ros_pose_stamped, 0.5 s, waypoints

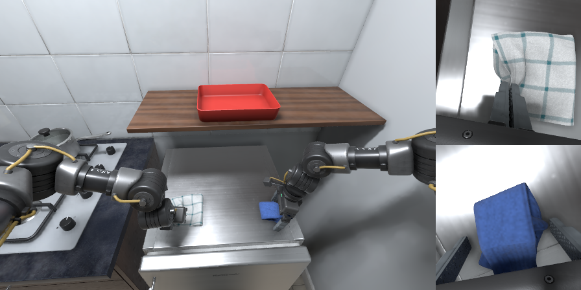R 508 -249 864, 5 20 -98, 98 -22 0, 110. L 519 122 874, 49 -6 -87, -13 -99 0, 2. Base. Head -4 39. Camera 135 -6 1503, 78 -5 -63, -7 -100 0
right_pose: {position: {x: 0.5078, y: -0.2489, z: 0.8638}, orientation: {x: -0.777, y: -0.620, z: -0.082, w: 0.066}}
right_gripper: {position: 0.1099}
left_pose: {position: {x: 0.5192, y: 0.1221, z: 0.8742}, orientation: {x: 0.964, y: -0.064, z: 0.256, w: 0.016}}
left_gripper: {position: 0.0022}
base: {forward: 0.0000, left: 0.0000, turn_left: 0.000}
head: {pan: -0.070, tilt: 0.679}

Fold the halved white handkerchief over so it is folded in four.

right_pose: {position: {x: 0.5086, y: -0.2488, z: 0.8627}, orientation: {x: -0.777, y: -0.621, z: -0.082, w: 0.066}}
right_gripper: {position: 0.1100}
left_pose: {position: {x: 0.5206, y: 0.1268, z: 0.8763}, orientation: {x: 0.965, y: -0.064, z: 0.256, w: 0.016}}
left_gripper: {position: 0.0202}
base: {forward: 0.0000, left: 0.0000, turn_left: -0.001}
